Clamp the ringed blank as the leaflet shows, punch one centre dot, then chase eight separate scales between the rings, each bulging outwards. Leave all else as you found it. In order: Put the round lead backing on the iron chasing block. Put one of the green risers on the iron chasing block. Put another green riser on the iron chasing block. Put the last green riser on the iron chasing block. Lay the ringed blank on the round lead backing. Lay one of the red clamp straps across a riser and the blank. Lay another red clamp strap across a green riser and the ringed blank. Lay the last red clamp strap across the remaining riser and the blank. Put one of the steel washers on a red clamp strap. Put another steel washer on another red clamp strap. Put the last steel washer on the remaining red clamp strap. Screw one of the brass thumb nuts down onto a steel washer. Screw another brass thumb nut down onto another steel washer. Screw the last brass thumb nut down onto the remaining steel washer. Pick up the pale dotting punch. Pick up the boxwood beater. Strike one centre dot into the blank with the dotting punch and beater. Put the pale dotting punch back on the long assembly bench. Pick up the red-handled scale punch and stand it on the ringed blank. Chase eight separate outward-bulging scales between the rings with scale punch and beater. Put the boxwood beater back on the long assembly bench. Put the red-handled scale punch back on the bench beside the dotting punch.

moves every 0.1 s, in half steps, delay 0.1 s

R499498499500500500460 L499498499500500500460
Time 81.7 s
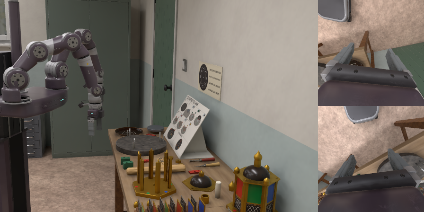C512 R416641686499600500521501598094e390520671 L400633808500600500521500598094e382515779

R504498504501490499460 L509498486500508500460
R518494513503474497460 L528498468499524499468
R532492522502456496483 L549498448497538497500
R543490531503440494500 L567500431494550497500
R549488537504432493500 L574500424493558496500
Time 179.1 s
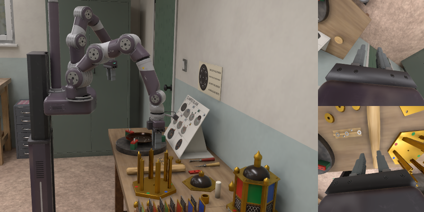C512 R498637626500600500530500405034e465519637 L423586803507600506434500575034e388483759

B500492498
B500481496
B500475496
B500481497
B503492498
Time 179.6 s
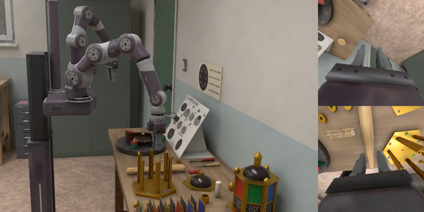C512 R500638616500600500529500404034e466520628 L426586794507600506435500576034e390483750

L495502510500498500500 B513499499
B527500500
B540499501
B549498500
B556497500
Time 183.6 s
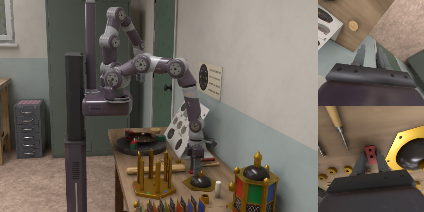C512 R544668625500600500529500404030e521545633 L471586802507600507434500575034e435483758

hold
hold
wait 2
R499472501500498500500
R496448504500492500500
R490448518500466500500
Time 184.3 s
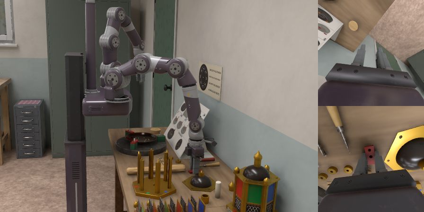C512 R544664625500600500530500405024e519540634 L471586802507600507434500575034e435483758

R481462532500440500500
R478474540500426500500
R479484539500424500500
R478488540500422500500
R476488539500422500500
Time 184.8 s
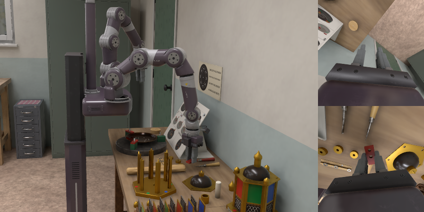C512 R539656634500600500578500438024e518532640 L471586802507600507434500575034e435483758

R476488539501424501500
R478488540500422500500
R476488539500422500500
R478488538499424501500
R479488539499424501500
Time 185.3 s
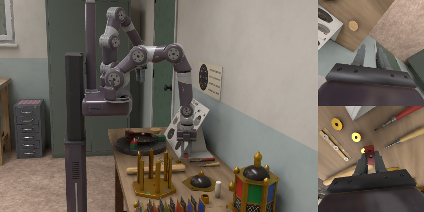C512 R534654645501600500600499506024e516528648 L471586802507600507434500575034e435483758

R476490539501424501500
R476488539501422501500
R478488538500422500500
R479488539500422500500
R479488539500424500500
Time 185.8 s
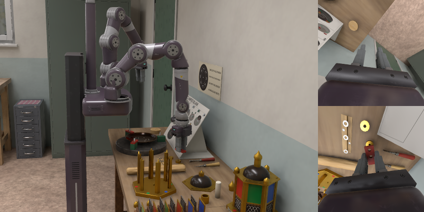C512 R528651655500600500570500571024e514524656 L471586802507600507434500575034e435483758

R476488539500424500500
R476488539500424500500
R478488538500422500500
R478488538500424500500e484490532
R476488539500424500500e474492530 Le500500500
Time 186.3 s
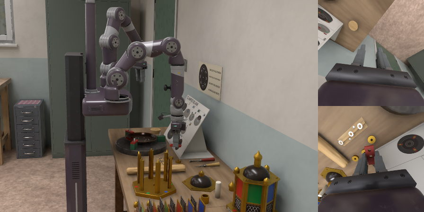C512 R523648666500600500505500600024e511521665 L471586802507600506434500575034e435484757

R476490539500424500500e478492532
R476488539500422500500e477492530 Le504494504
R476490539500424503500e478494529
R476490539501422501500e482492531
R476490536500424500500e484490529
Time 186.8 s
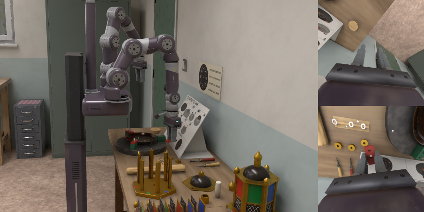C512 R517645676500600499438500578024e504519674 L471586803507600506434500575034e435483758

R478488538500424500500e482490531
R478488538500424500500
R478488538500422500500
R476490539500422500500
R476490539500424500500
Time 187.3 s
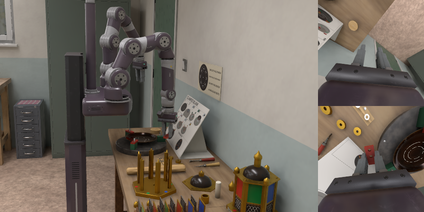C512 R512642687500600499401500517024e500516683 L471586803507600506434500575034e435483758

R476490536500424500500e485490531
R476490536500424500500e482492528
R476490536500424500500e482492528
R475488538500422500500e485490531 Le501500501
R476488539500422500500e485492531
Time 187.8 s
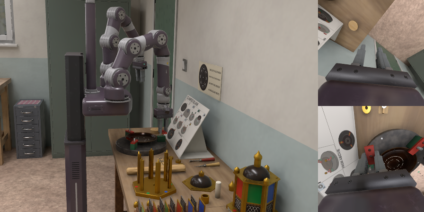C512 R506640697500600499415500448024e494513691 L471586803507600506434500575034e436483758

R478490538500422500500e484492529 Le500502500
R476490536500424500500e481494526
R476490536501424501500e478494523
R476490536501424501500e481492524 Le500502500
R479490536500426500500
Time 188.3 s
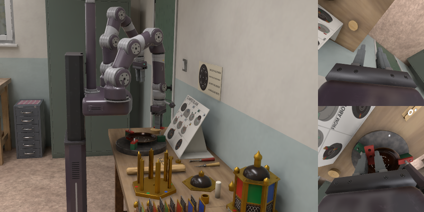C512 R501637707500600499465499406024e490511697 L471586803507600506434500575034e436483758

R479490533500430500500
R485490525501448499500
R490494515501466499500
R494496508500482500500
R499498501501494501500 L500498497
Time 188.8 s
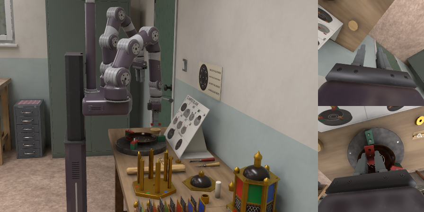C512 R496635715501600500520500402024e485510702 L471586803507600506434500575034e435483758

R500498497
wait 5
R500498497
hold
R499500496
hold
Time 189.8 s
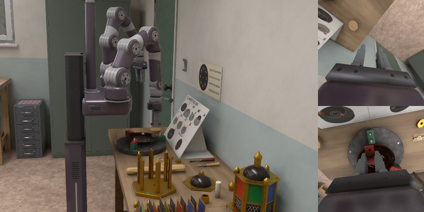C512 R496635715500600500521500402024e485510701 L471586803507600506434500575034e436483758

hold
B500499500
B498497500
B498496501
hold
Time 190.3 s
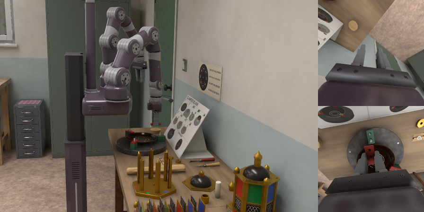C512 R496635714500600500521500402024e485510700 L471586802507600506434500575034e435483757

hold
hold
R501498501
hold
hold
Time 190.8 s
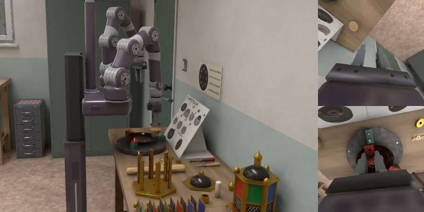C512 R496635714500600500521500402024e485510700 L471586802507600506434500575034e435483757

hold
R513512499e509516497 Le495512491
R527526502
R531532501
R528530501
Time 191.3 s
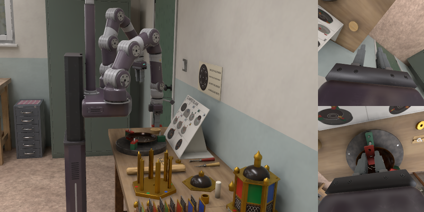C512 R500639714500600500521500402024e489515701 L471586802507600506434500575034e434485756

R516528499
R504522499501498499500
R499518499
R499512499
R499512499
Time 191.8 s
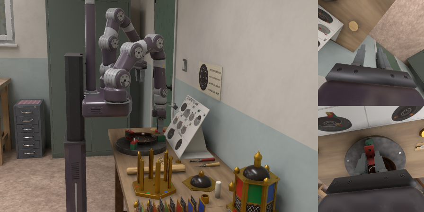C512 R503646715500600501522501402024e492520703 L471586802507600506434500575034e434485756

R499512496
hold
R497500497
hold
hold
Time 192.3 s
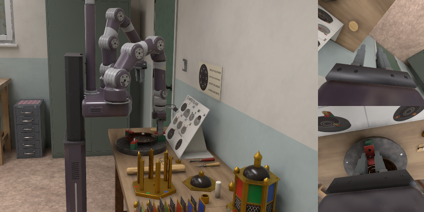C512 R503648715500600501522501402024e493522703 L471586802507600506434500575034e434485756

R497508497
R497518497
R497520497
R497516497499500501510
hold
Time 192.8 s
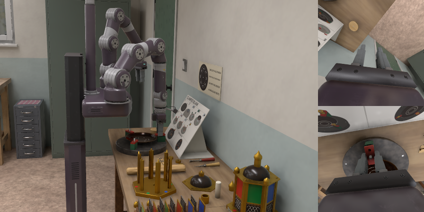C512 R503652715500600501522501402024e494526705 L471586802507600506434500575034e434485756

R499500499
hold
R500494497
R500474497500502500500
R502452496500508500496
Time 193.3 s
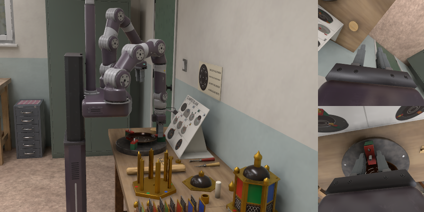C512 R503651715500600500522500402034e493524704 L471586802507600506434500575034e434485756

R506450486500532500500
R512460475500560500500
R516474471500574500500
R518486469500576500500
R515490469500576500500
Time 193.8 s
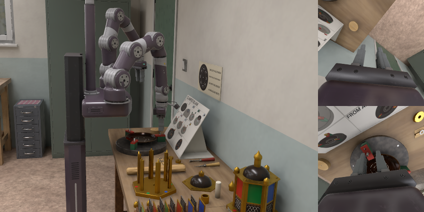C512 R506641710500600500477500403030e493516697 L471586802507600506434500575034e434485756

R515492469500576500500
R518490469500578500500
R518490469500578500500
R515492469500578500500
R516492471500576500500
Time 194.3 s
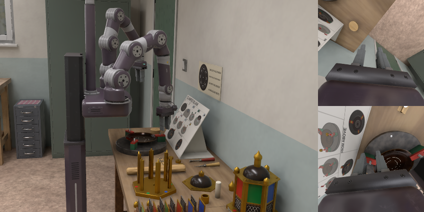C512 R511639702500600500418500443030e496514690 L471586802507600506434500575034e434485756

R516490471500576500500
R516490471500578500500
R516492471500576500500
R518492469500576500500
R516490468500578500500
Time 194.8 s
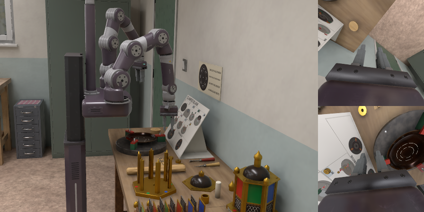C512 R515637695500600500401500511030e498512684 L471586802507600506434500575034e434485756

R515490469500578500500
R516492471500578500500
R516492471500576500500
R516490471500576500500
R516490471500578500500
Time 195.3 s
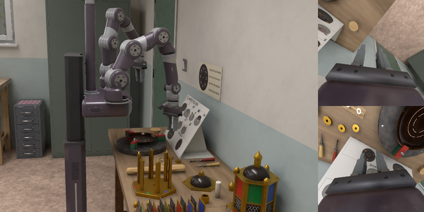C512 R520635687500600500433500574030e500511678 L471586801507600506434500575034e434485756

R515492469500576500500
R515492469500578500500
R516490471501576499500e512492481 Le500502500
R516490471501578499500e512492481
R516492471500578500500e506496480
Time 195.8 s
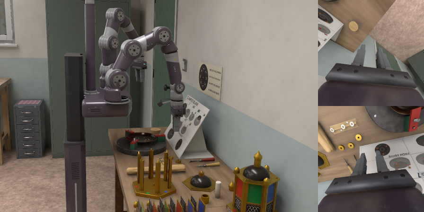C512 R525632679500600500499500600030e502509672 L471586802507600506434500575034e434485756

R516492471500576500500
R516490471500576500500
R515490469500578500500
R515490469500578500500
R515490472500576500500
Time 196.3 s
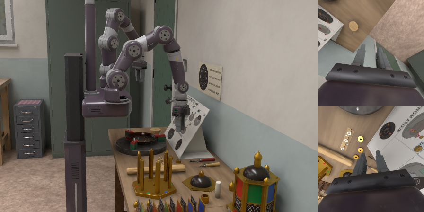C512 R529631672500600500566500575030e503509666 L471586801507600506434500575034e434485756

R515492472500574500500
R513492473500568500500
R510494479500554500500
R506496486499536499500
R502496493499518499500
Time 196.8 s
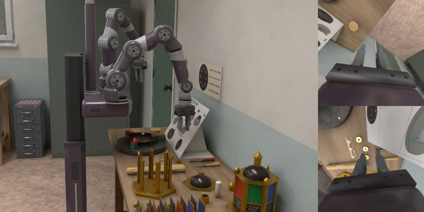C512 R533629666499600501596501528030e503508662 L471586801507600506434500575034e434485756

hold
hold
R499500499500500500500
B499500500
B491501500
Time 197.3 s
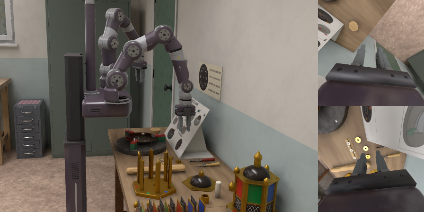C512 R534629665500600500598500520030e503508662 L471586801507600506434500575034e434485756

R497498500 B476502500
B461504500
B452505500
B448505499
B454504499
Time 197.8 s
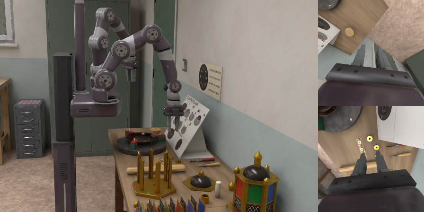C512 R515628663500600500598500520030e488508660 L453586799507600507434500575034e419485753

B465503500
B481501500
hold
hold
hold
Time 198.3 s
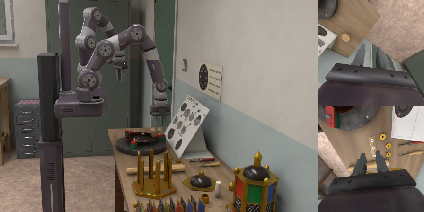C512 R504629661500600500598500520030e474508658 L441586797507600506434500575034e405485752

hold
hold
hold
hold
hold
